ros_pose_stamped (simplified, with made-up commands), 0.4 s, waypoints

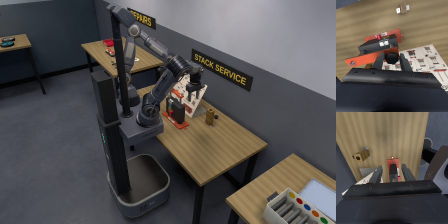R 388 -211 1040, -1 1 -100, -100 -1 0, 54. L 385 73 1016, 0 0 -100, 32 95 0, 43. Base. Camera -499 -1262 1897, 44 68 -58, 84 -54 0
right_pose: {position: {x: 0.3880, y: -0.2109, z: 1.0404}, orientation: {x: -0.711, y: 0.704, z: 0.006, w: 0.003}}
right_gripper: {position: 0.0545}
left_pose: {position: {x: 0.3847, y: 0.0733, z: 1.0156}, orientation: {x: -0.160, y: -0.987, z: 0.000, w: 0.001}}
left_gripper: {position: 0.0430}
base: {forward: 0.0000, left: 0.0000, turn_left: 0.000}

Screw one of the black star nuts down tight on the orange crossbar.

right_pose: {position: {x: 0.3879, y: -0.2111, z: 1.0404}, orientation: {x: -0.711, y: 0.704, z: 0.006, w: 0.002}}
left_pose: {position: {x: 0.3847, y: 0.0737, z: 1.0157}, orientation: {x: 0.278, y: -0.960, z: 0.001, w: -0.002}}
base: {forward: 0.0000, left: 0.0001, turn_left: 0.000}
